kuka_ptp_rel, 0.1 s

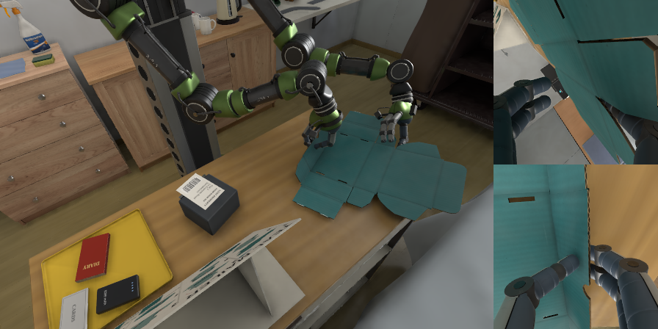R joints -30 27 87 -6 -84 -161, 571 67 871, -18 4 -98, -96 -21 17, 0, tips 0 -5 143, 12 11 147, -12 11 147. L joints 16 36 56 30 -68 -117, 749 232 863, 28 -86 -42, 47 50 -73, 56, tips 0 37 146, 12 -36 147, -12 -36 147. Torso joints 574. Base. Camera 867 -492 1430, -52 46 -72, 71 70 -8

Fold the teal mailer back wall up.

R: PTP_REL {A1 0.01, A2 -0.56, A3 0.47, A4 0.15, A5 0.54, A6 0.11}
R: GRIP(0.5)
R: SET_thumb({thumb_x 0.0, thumb_y -13.0, thumb_z 6.0})
R: SET_index({index_x 0.0, index_y 14.0, index_z 7.0})
R: SET_middle({middle_x 0.0, middle_y 13.0, middle_z 6.0})
L: GRIP(54.8)
